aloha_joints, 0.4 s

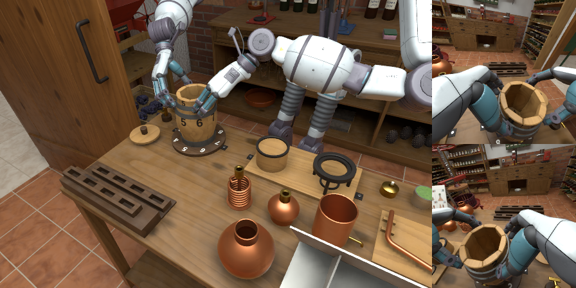R joints 42 53 -55 106 74 -40 34, 593 -121 179, -22 57 -79, 96 28 -7, 87, tips 13 3 152, 30 114 154, 6 107 154. L joints 33 36 -57 122 7 -70 105, 558 -21 184, 18 -58 -79, -92 -39 7, 89, tips 13 -1 152, 29 -113 154, 6 -107 154. Torso joints 568. Base. Camera 996 644 654, -44 -63 -64, -79 61 -6
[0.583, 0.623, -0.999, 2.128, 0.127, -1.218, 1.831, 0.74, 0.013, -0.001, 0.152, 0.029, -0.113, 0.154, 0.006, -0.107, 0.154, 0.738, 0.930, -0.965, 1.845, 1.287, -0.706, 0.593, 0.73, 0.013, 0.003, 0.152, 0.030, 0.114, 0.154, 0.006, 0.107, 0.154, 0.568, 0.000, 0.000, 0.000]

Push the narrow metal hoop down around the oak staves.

[0.578, 0.597, -1.005, 2.101, 0.103, -1.214, 1.838, 0.62, 0.022, -0.012, 0.154, 0.030, -0.107, 0.154, 0.006, -0.106, 0.154, 0.736, 0.922, -0.967, 1.845, 1.276, -0.703, 0.607, 0.61, 0.022, 0.012, 0.153, 0.030, 0.105, 0.155, 0.006, 0.107, 0.154, 0.567, 0.000, 0.000, 0.000]
